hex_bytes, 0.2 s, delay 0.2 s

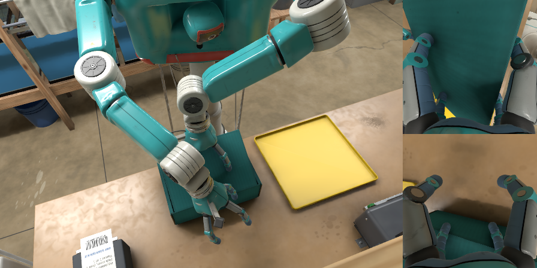R 16 670 238, 40 89 -21, -82 45 34, 102, tips 0 -59 123, 59 0 123, 0 57 123, -59 0 123. L -35 641 387, 6 98 -17, -89 13 44, 126, tips 0 69 123, 71 0 123, 0 -71 123, -70 0 123. Base. Camera 753, -5 80 59, 100 7 0

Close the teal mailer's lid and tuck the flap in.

8008008008008008002BE8008008008008008008008008008008008007E980C81A7707837EB1D48008008007EE8008048008047F4800800800800800800
